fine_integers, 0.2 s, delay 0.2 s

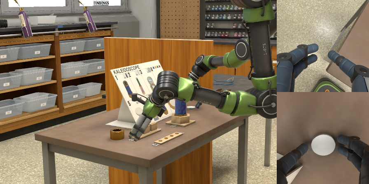R 711 -378 19, 0 0 -100, -71 -71 0, 54, tips 0 -36 145, 12 35 146, -12 35 146. L 408 424 102, 46 29 -84, 53 -85 0, 18, tips 0 18 146, 12 -17 146, -12 -17 147. Base. Camera -581 1553 540, 64 -74 -19, -76 -65 -2
71109,-37781,1917,29021,-12006,30,5373,0,-3582,14487,1151,3502,14641,-1152,3500,14620,40793,42431,10213,-27619,-7909,-8135,1804,0,1813,14563,1151,-1660,14613,-1152,-1742,14714,0,0,0

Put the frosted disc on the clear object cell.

71051,-37765,1455,29012,-11992,-28,4335,0,-3008,14489,1151,3018,14640,-1151,2913,14623,40716,42431,10228,-27622,-7912,-8137,1804,0,1806,14566,1151,-1644,14612,-1152,-1693,14714,7,27,5
